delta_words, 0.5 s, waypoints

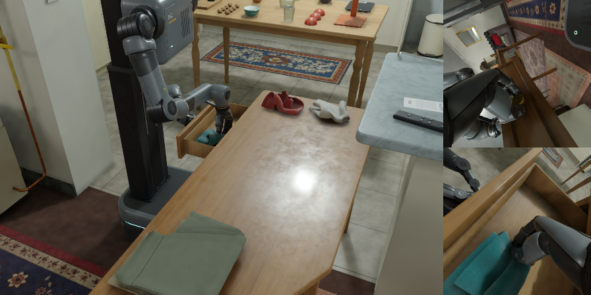R -24 1036 1614, -17 92 -35, 39 39 83, 1, tips 17 42 121, 25 58 125, 6 60 125, -13 55 121. L -138 1024 1697, 87 29 -40, 42 1 91, 14, tips 16 -29 123, 25 -63 125, 6 -55 125, -13 -53 121. Base. Camera 1657, -1 57 82, 100 1 0

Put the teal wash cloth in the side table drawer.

R right 3 up 5 away 8 tipaway 5 tipright 2 open 26t500478502i501509499m500508499r499513500 L left 1 down 1 near 1 tipaway 0 close 13t506468486i498518493m500510495r499499500 B500500500
